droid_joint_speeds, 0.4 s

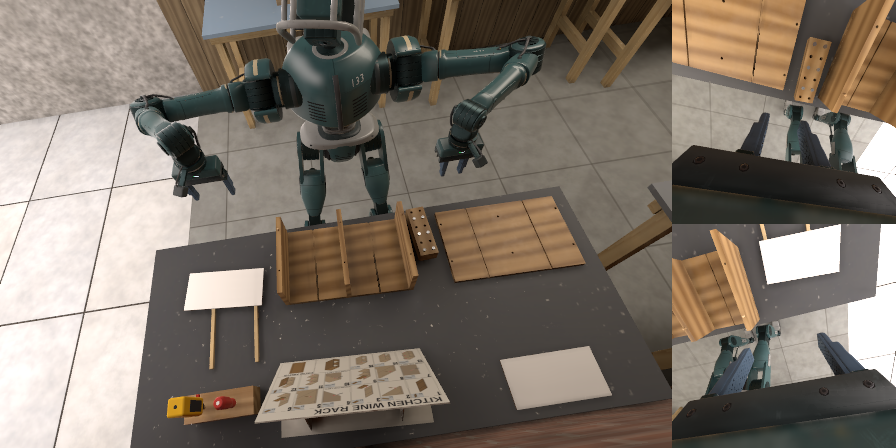R joints 123 78 -96 112 -72 111 38, 355 -373 353, 0 1 -100, -1 -100 -1, 89. L joints 124 71 -111 124 -75 94 52, 352 293 280, 0 0 -100, 1 -100 0, 40. Torso joints 427. Base. Camera 928 -52 1105, -49 -1 -87, 13 99 -8

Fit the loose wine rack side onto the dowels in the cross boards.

[0.00, 0.00, 0.00, 0.00, 0.00, 0.00, 0.00, 0.19, 0.00, 0.00, 0.00, 0.00, 0.00, 0.00, 0.00, 0.63, 0.000, -0.041, 0.155, -0.002]
